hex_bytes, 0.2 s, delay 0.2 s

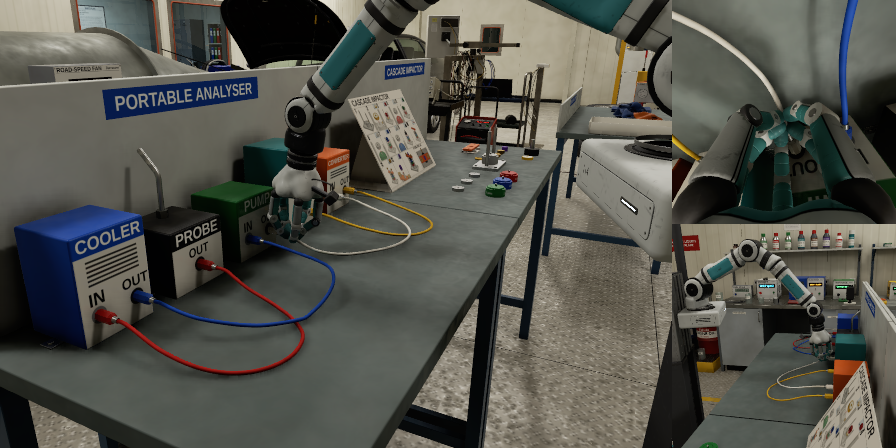R -92 375 1044, -16 98 9, -97 -17 17, 5, tips 0 -12 145, 14 -7 146, 7 8 143, -8 5 143, -4 -4 141. Base. Camera 419, 0 32 95, 100 0 0

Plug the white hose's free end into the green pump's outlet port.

7FD814800800800800D80800800800800800800800800800800800800800800800800800800
